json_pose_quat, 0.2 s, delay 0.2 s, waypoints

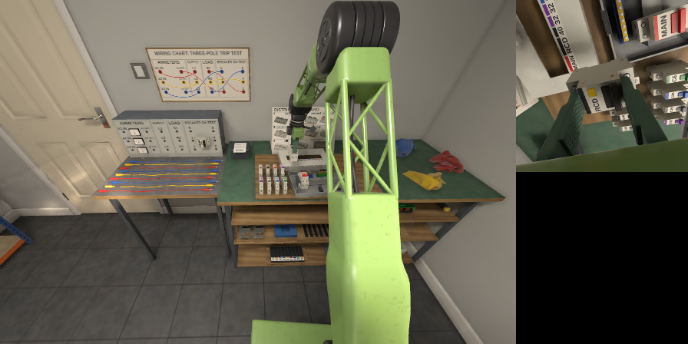R 894 59 167, 0 0 -100, -99 -11 0, 44. Base. Head 3 38. Camera 26 199 694, 78 4 -62, 6 -100 0
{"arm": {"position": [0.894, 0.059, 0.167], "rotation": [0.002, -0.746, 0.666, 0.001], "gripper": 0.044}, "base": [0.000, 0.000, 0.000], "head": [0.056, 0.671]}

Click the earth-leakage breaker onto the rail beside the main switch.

{"arm": {"position": [0.829, -0.013, 0.170], "rotation": [0.002, -0.730, 0.683, 0.006], "gripper": 0.029}}
